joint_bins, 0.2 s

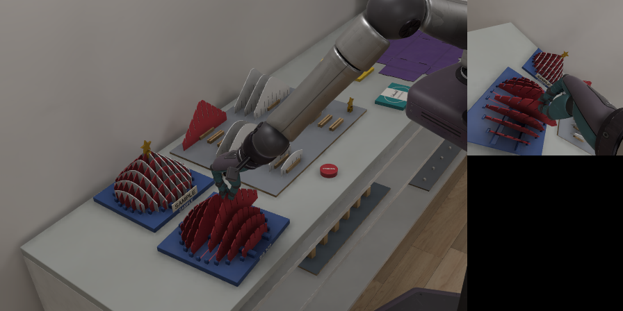R joints -94 68 -25 80 -43 22 102, 293 561 148, 9 -2 -100, 92 39 8, 0, tips 15 38 125, 24 51 126, 6 51 125, -10 41 60, -22 40 55. Torso joints 867. Base. Camera -657 1034 997, 73 -38 -57, -51 -86 -7

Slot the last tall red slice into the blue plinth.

128 129 124 132 126 112 132 0 128 128 128 128 128 128 128 128 128 128 128 128 128 128 128 128 128 128 128
